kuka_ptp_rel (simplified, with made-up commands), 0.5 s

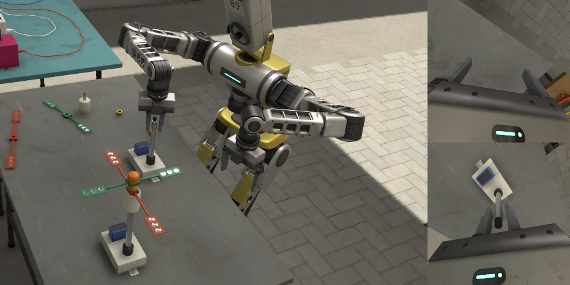R joints 106 17 -90 87 -75 96 -159, 444 -28 188, 0 0 -100, -75 66 0, 28. L joints 134 62 -123 109 -70 90 -139, 400 300 182, 0 0 -100, 0 100 0, 110. Torso joints 327. Base. Camera 1427 948 1177, -65 -48 -59, -67 72 15

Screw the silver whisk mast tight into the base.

R: PTP_REL {A1 1.88, A2 -0.06, A3 -2.57, A4 -0.04, A5 1.76, A6 -1.82, A7 35.34}
R: GRIP(0.0)
L: PTP_REL {A1 -0.02, A2 0.02, A3 -0.02, A4 -0.03, A5 -0.01, A6 -0.02, A7 -0.05}
